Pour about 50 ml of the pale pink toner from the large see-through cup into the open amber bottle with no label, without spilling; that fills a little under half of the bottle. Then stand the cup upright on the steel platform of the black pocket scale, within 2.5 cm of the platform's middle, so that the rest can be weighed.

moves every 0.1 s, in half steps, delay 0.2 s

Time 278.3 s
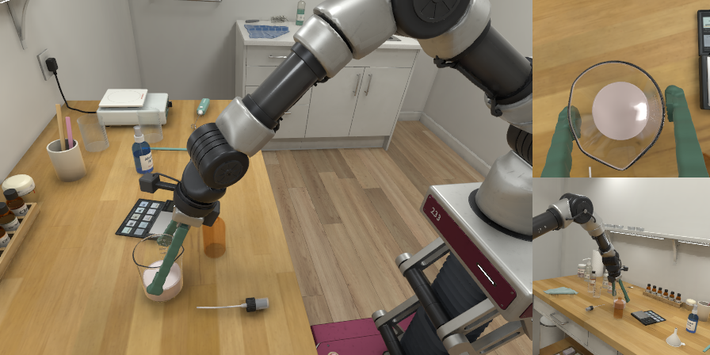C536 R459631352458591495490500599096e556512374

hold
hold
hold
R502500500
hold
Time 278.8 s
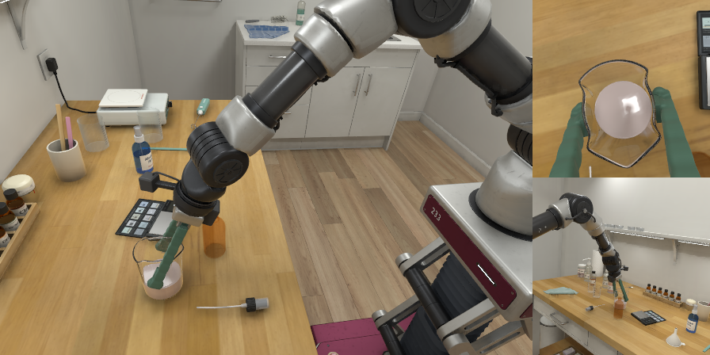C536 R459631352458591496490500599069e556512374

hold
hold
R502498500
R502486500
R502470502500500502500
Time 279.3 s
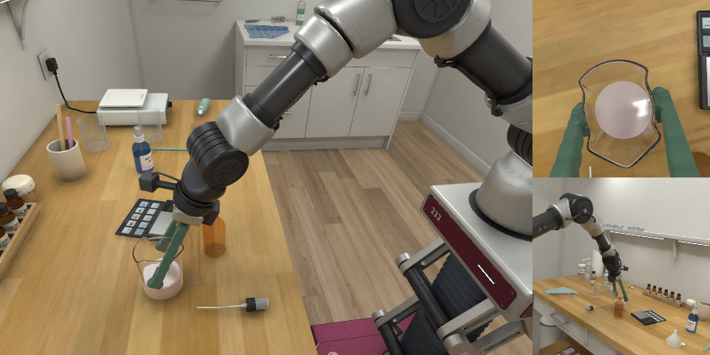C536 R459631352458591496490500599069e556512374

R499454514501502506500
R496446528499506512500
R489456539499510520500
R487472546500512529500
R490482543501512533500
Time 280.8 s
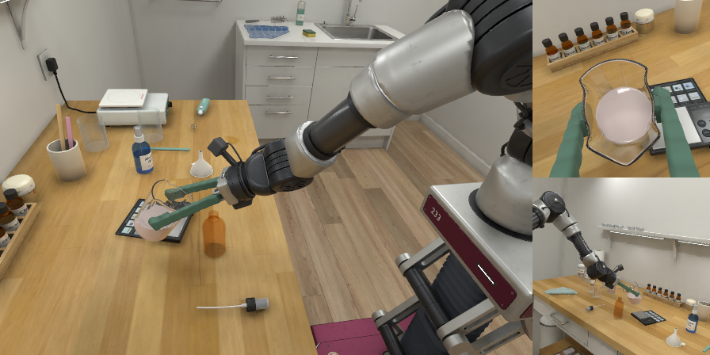C536 R457614374413548510511499599069e567513336

R514488511503502521500
R514490509502500517500
R514490509502500517500
R512490509503500515500
R511492507501500513500
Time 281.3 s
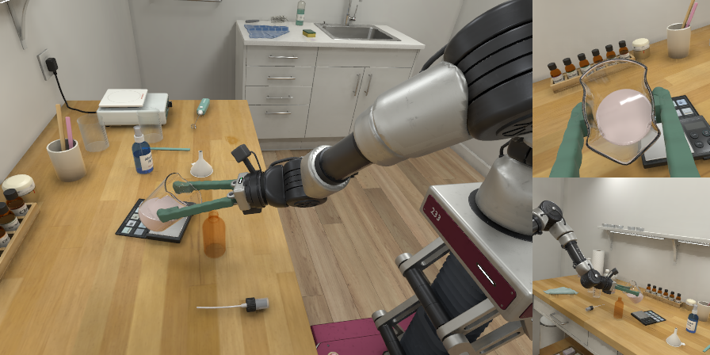C536 R460611377406531512512499599069e566522328

R511494507502500511500
R511494507502500509500
hold
hold
hold
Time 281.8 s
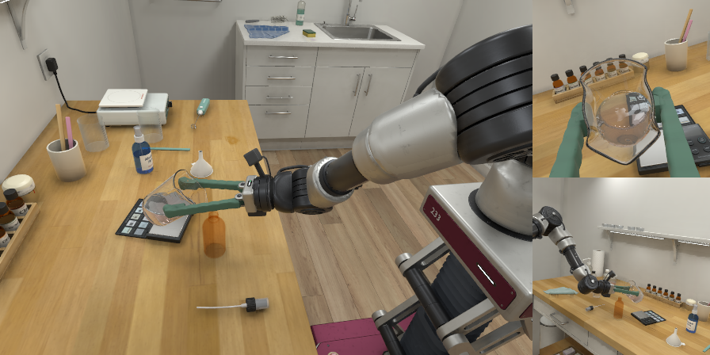C536 R462610379403521512512498599069e565528325

R502496500500500502500
hold
R504498501
hold
hold
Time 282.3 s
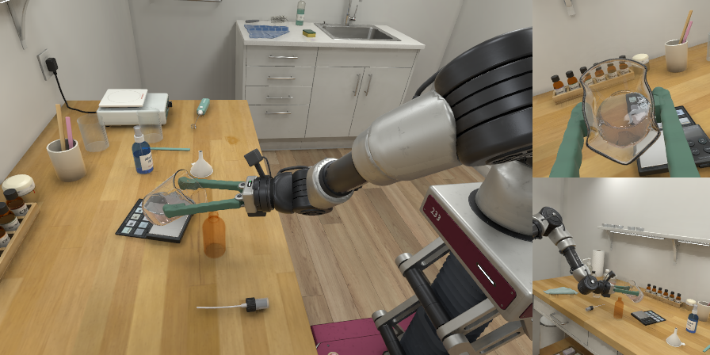C536 R462610379403521512512499599069e565528325

hold
hold
hold
hold
hold
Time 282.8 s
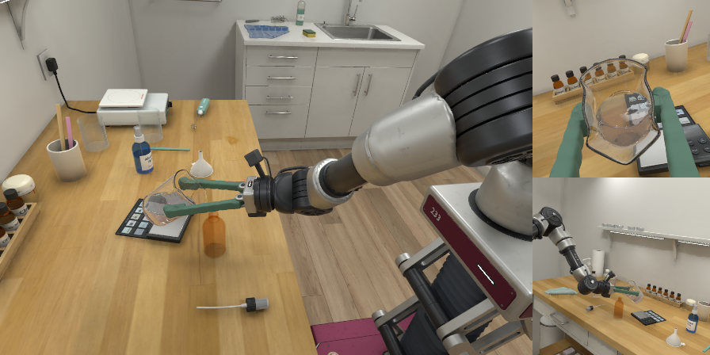C536 R462610379403521512512499599069e565528325

hold
R504496501502502502500
R506496501503502505500
R508496500503502507500
R510494500502502509500
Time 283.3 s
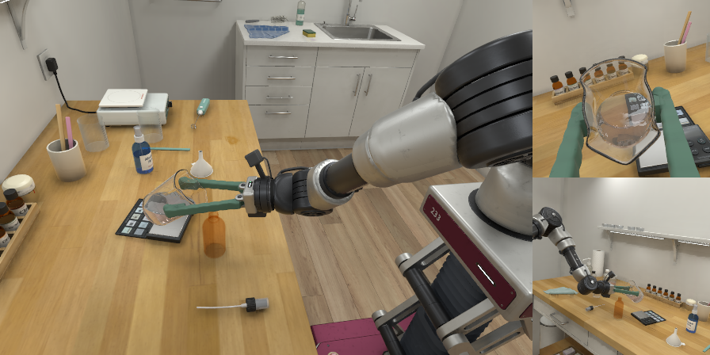C536 R462610379403520513513498599069e565528325

R509496498502500511500
R509496498502500511500
R509496498502500511500
R510496500500500508500
R508496500501500506500
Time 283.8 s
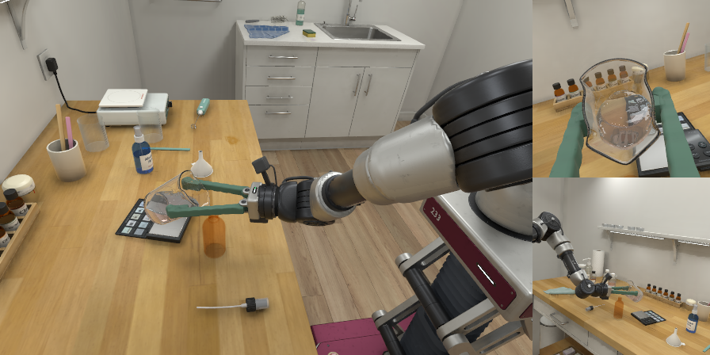C536 R464609378402512514514498599069e565533322

R506496501501500504500e486520509
hold
R504496501500500502500
hold
hold
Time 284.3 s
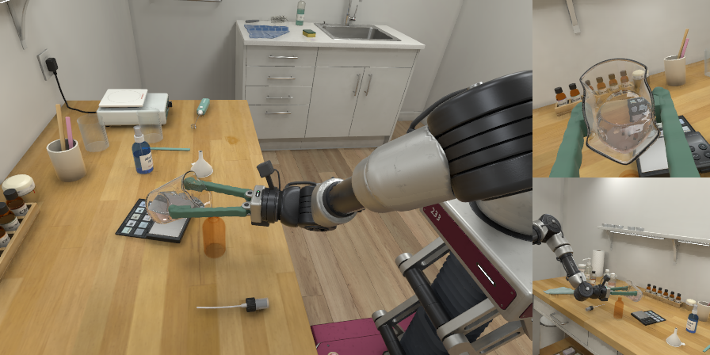C536 R465609378401508514514498599069e565536321

hold
hold
hold
hold
hold
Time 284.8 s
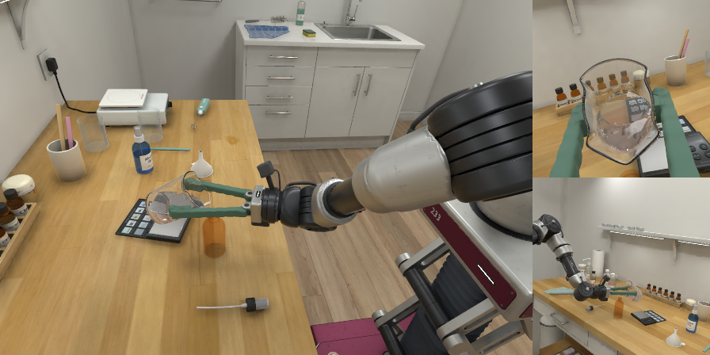C536 R465609378401507514514498599069e565536321

hold
hold
hold
hold
R504498501502500502500
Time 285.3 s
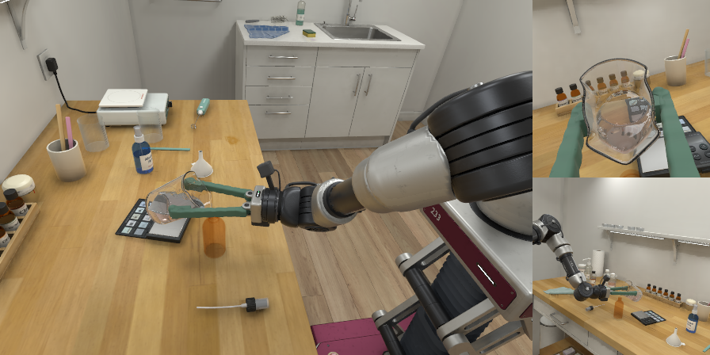C536 R465609378401507514514498599069e565536321

R506498501501500504500
R506498501501500506500
R507498504500500508500
R508498502502500509500
R506496501502500509500
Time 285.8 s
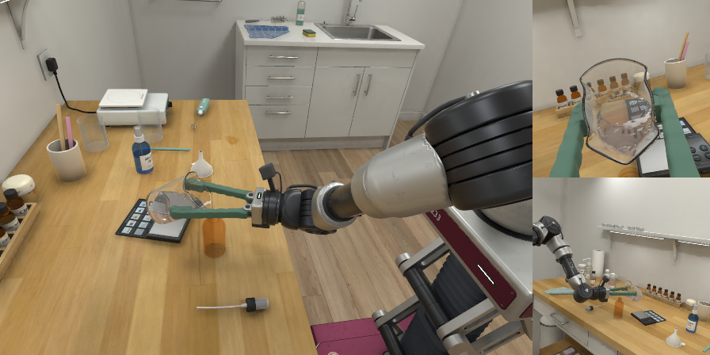C536 R465609378401504514514498599069e564538321

R504496501502500509500
R504494501500500508500
R506494501500500508500
R506494501501500506500
R504494501501500506500
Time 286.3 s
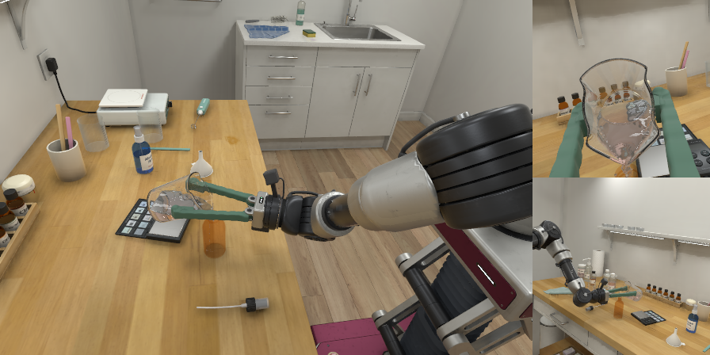C536 R466609378401497514514498599069e563543320

hold
hold
R504496501500500502500
hold
hold
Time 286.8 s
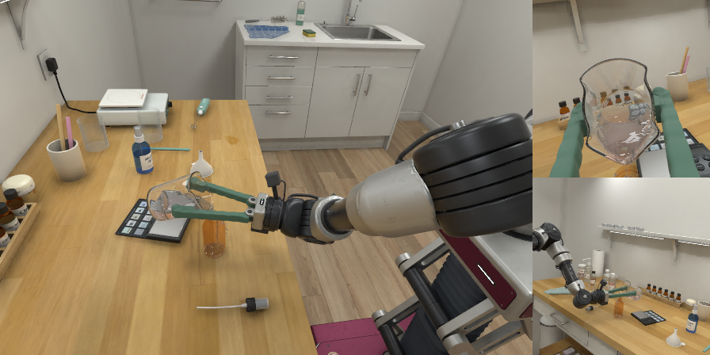C536 R466608378401493514514498599069e563545319

R504496501502500502500
hold
hold
R502498500500500502500
hold
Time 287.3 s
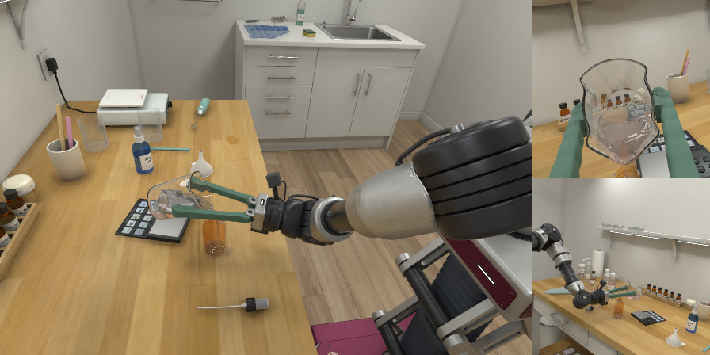C536 R466608378401492514514497599069e563546319

R503496503500500502500
hold
hold
R504496501502500502500
hold
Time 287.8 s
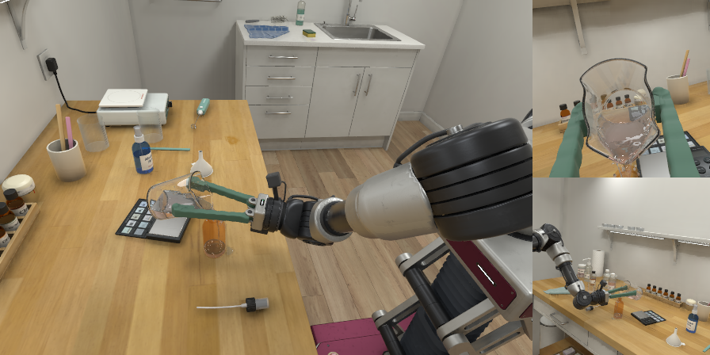C536 R466608378401491514514498599069e563546319

R504496499500500502500
R504496501500500502500
hold
R504496501500500502500
hold
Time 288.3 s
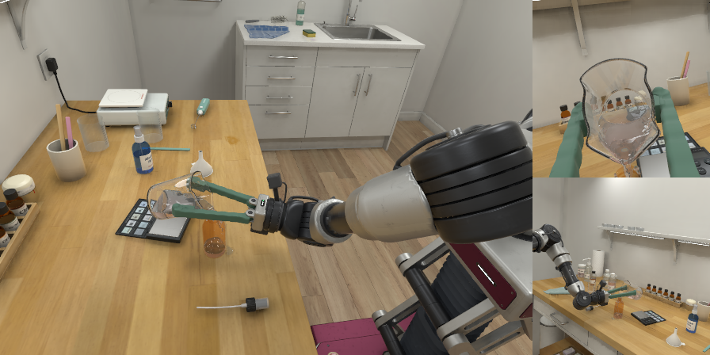C536 R466608378401490514514497599069e563547319

R504498501500500502500
hold
R502496502502500502500
hold
R504496501500500502500
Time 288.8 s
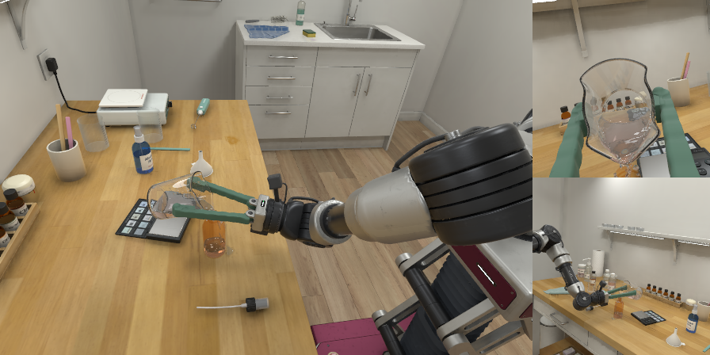C536 R467607378402489514514498599069e563548319

hold
R504498501500500502500
hold
hold
R504496501502500502500
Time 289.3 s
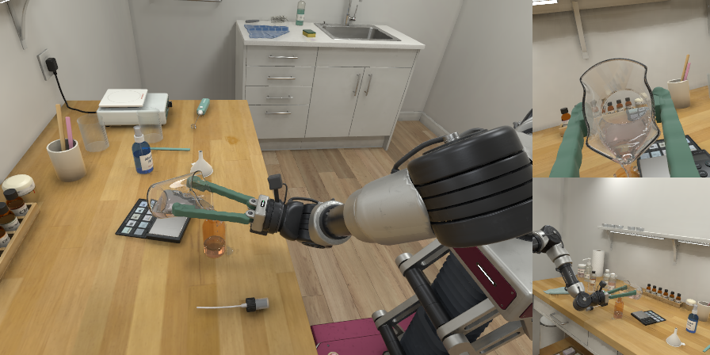C536 R467607378402488514514498599069e563548319

hold
hold
R504496501500500502500
hold
R504496501500500502500
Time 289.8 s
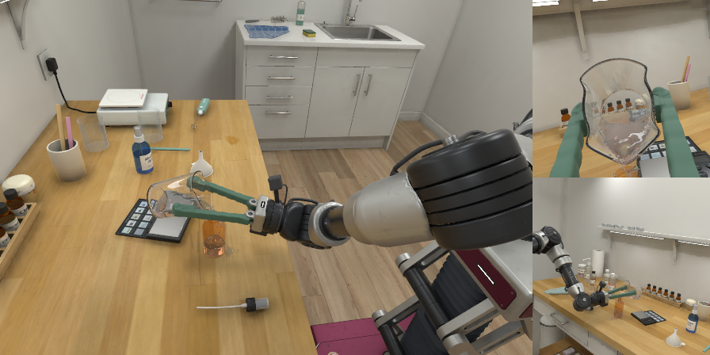C536 R467607378402487513514497599069e563549319

hold
R504498501500500502500
hold
hold
hold
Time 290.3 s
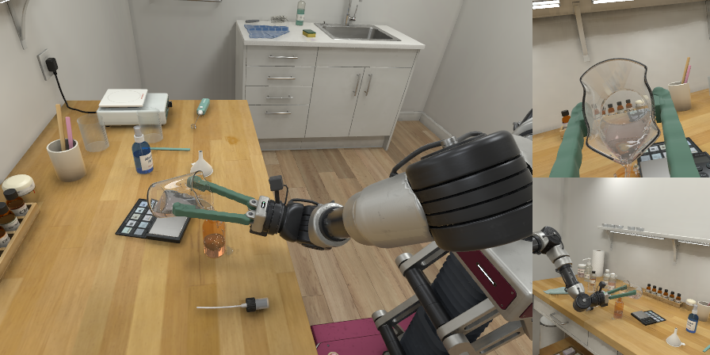C536 R467607378402486513514498599069e562550319

R504496501
R504494501502500502500
R504494501501500504500
hold
hold
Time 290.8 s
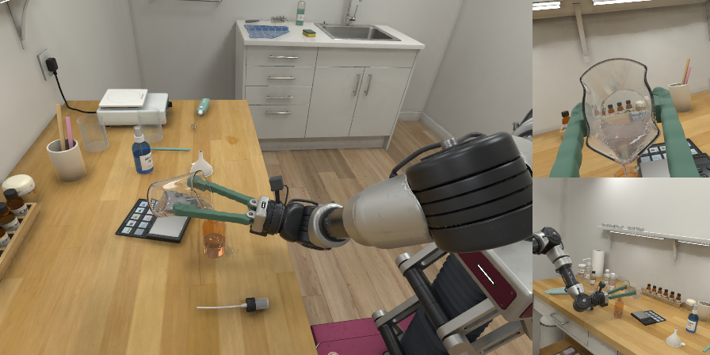C536 R467607378402485513514497599069e563550319

R504496501500502502500
hold
R504496501500500502500
R502498502499500496500
R502502502499500487500
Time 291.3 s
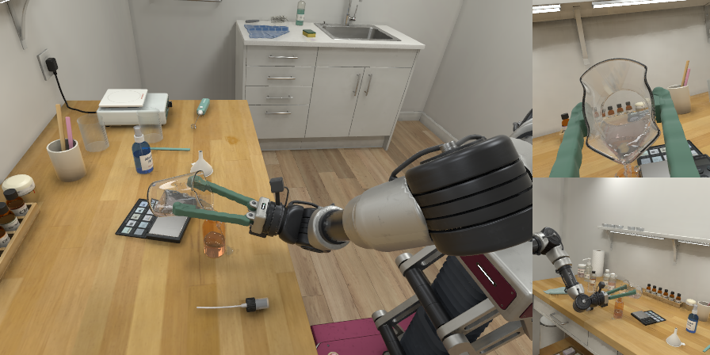C536 R467606378402483514515498599069e563551318

R500504502497500479500
R498506502497500470500
R495504503495500466500
R495500503496500464500
R494500509496500464500
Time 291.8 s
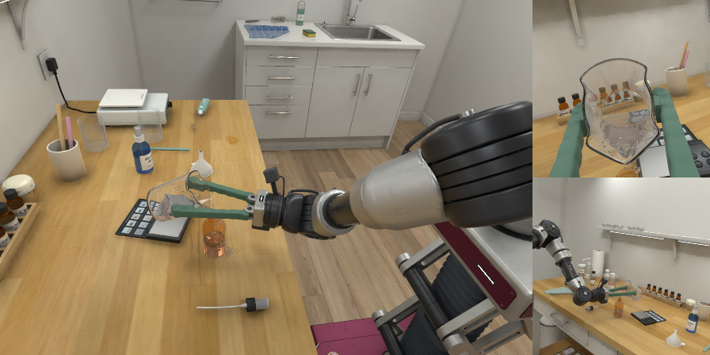C536 R466608378401502514514498599069e564542319

R493500513495498466500
R491502514495498466500e491442557
R491502514495498466500
R490502516495496466500
R491504514496496464500
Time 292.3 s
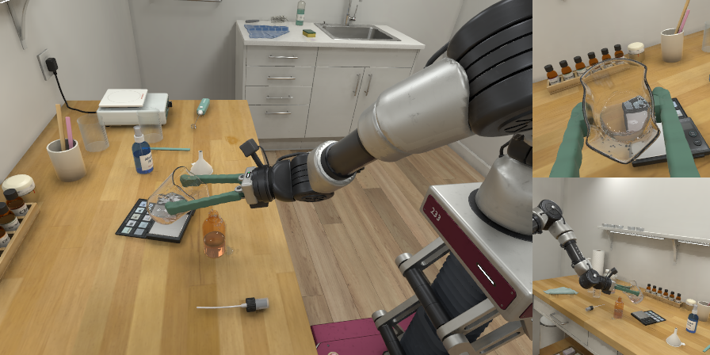C536 R463609381407534513513497599069e567521328

R490506516496496464500
R492508517495496466500
R492510517495494466500
R492512517497494467500
R495510513498496471500
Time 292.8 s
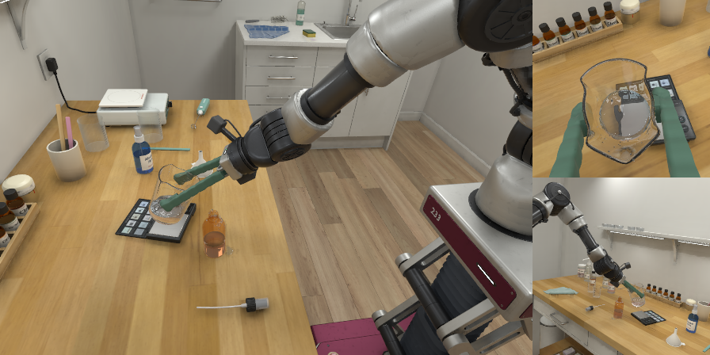C536 R459613384422562508509498600069e567505348

R497510512499496477500
R498510510498496481500
R495510511498496481500
R493512515497498479500
R493516515496498483500e459576616
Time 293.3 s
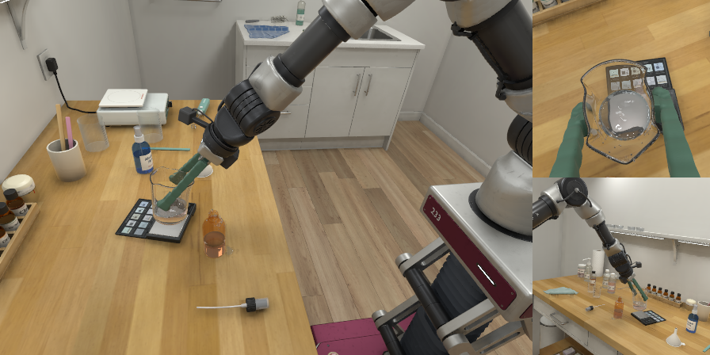C536 R456616388439579506505497600069e564500378

R493520511496498491500
R497516505499498496500
hold
R503500497
hold
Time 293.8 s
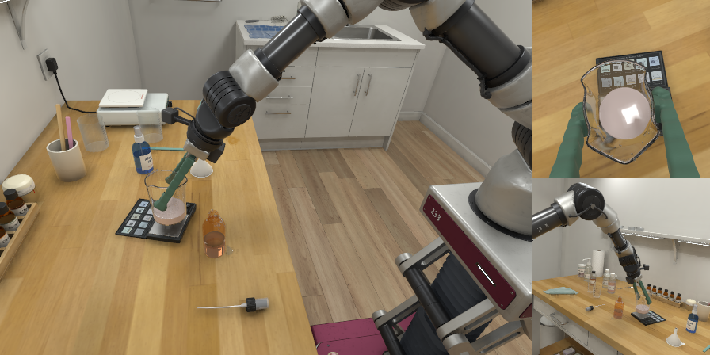C536 R453620391449586504504498600069e561507401

hold
hold
hold
R505498497
R503498497
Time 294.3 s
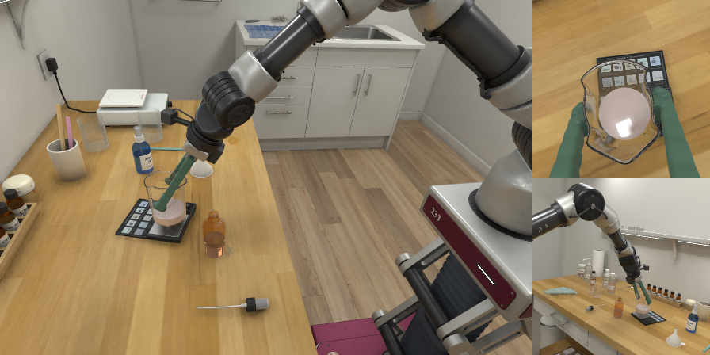C536 R453620391449586504504498600069e561507400

hold
hold
hold
R503506495
R502516490
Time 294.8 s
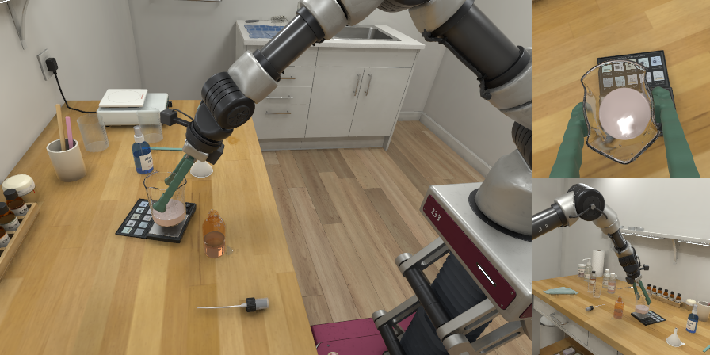C536 R453620391449586504504498600069e560508400

R502520492
R501514494
R503510497
R504508499
R504504499
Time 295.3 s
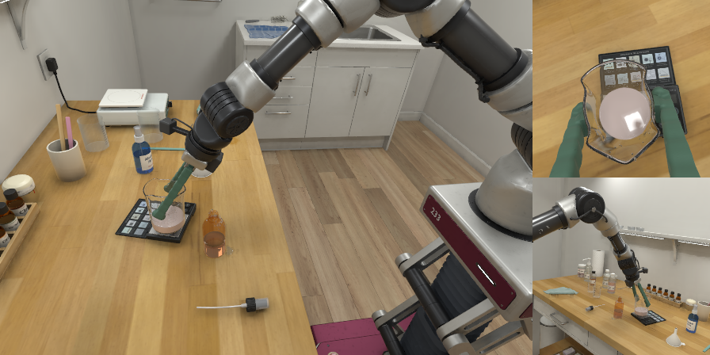C536 R453624389449586503504498600069e559510398

R504500499
R504500499500500500500
hold
hold
R504500499500500500527
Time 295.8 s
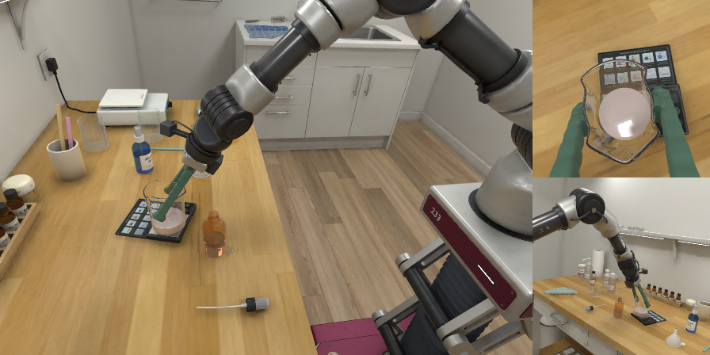C536 R453626389449586503504498600069e558510398

hold
hold
hold
R504494499
R511486498
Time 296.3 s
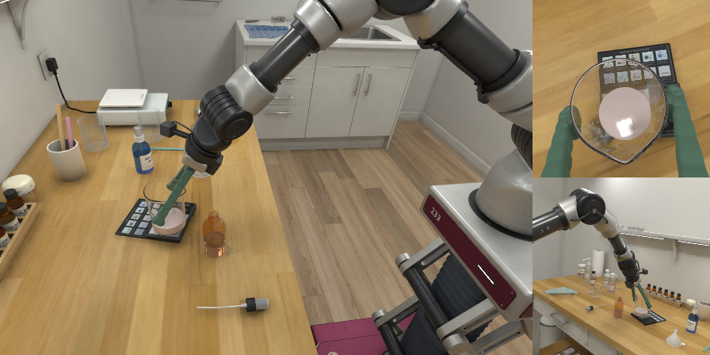C536 R453626389449586503504499600096e558511398

R519474498
R530456497
R538440496
R548428499
R554420498500500500500
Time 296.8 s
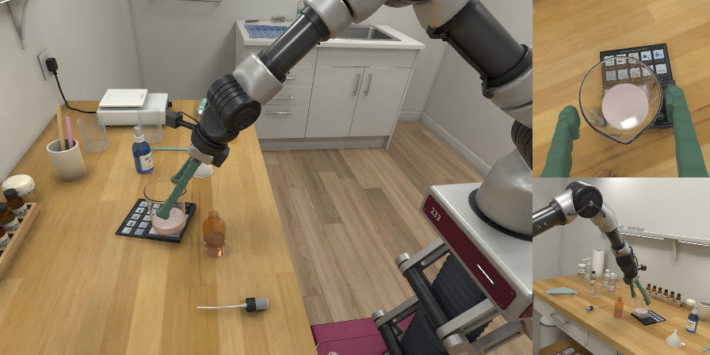C536 R457619389449586503504499600096e561506398

R563420496
R566426497
R563438496
R554452498
R543464500
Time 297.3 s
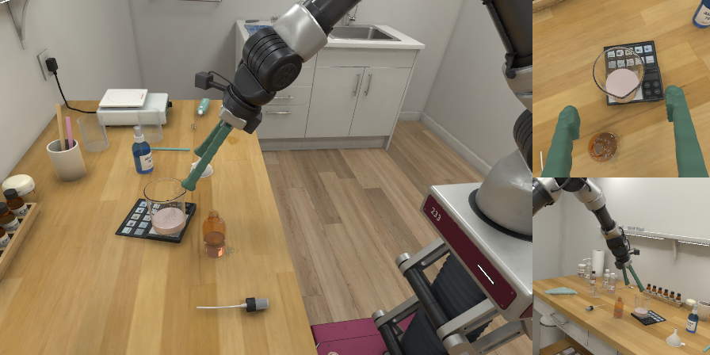C536 R472599388448585503504498600096e578489399

R531476499
R516488500
R506496499
hold
hold
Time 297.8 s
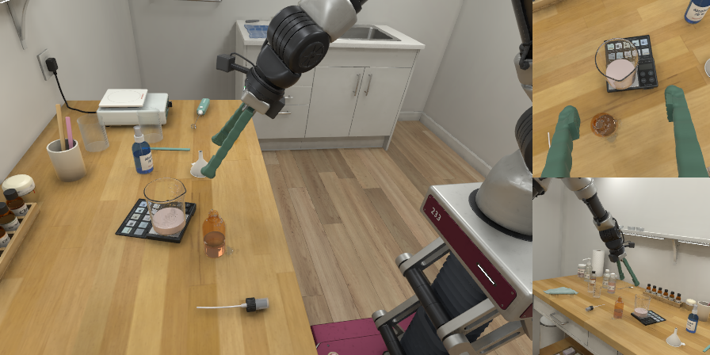C536 R480592387449586503504498600096e588481399

hold
hold
R502496502
hold
R503496503
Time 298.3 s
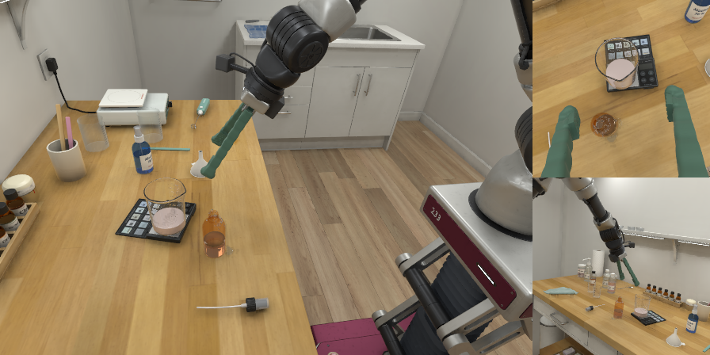C536 R480592387449586503504499600096e588481399

hold
hold
hold
hold
hold
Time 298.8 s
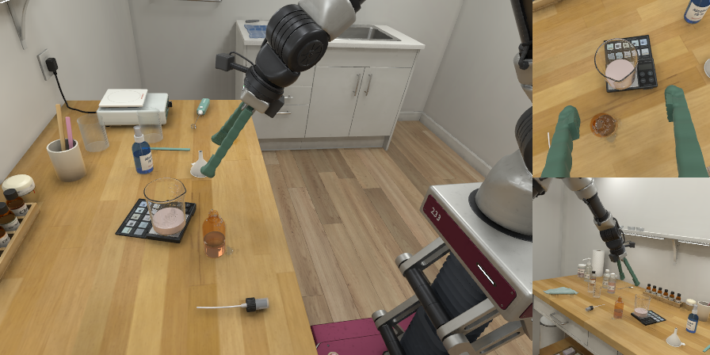C536 R479592388449586503504499600096e588481399

hold
hold
hold
hold
hold
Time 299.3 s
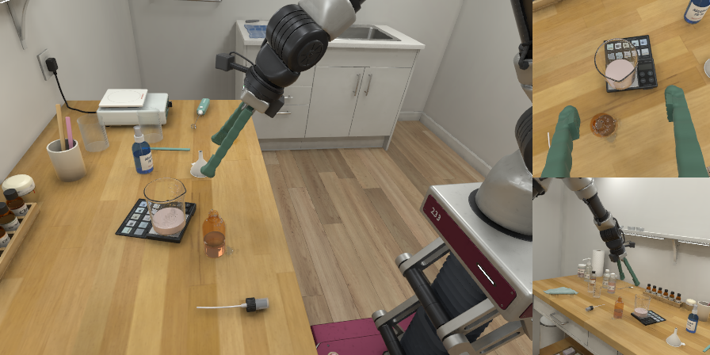C536 R479592388449586503504499600096e588481399

hold
hold
hold
hold
hold
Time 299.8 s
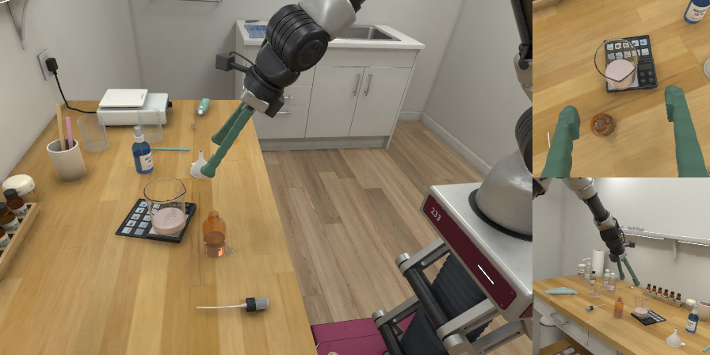C536 R479592388449586503504499600096e588481399

done
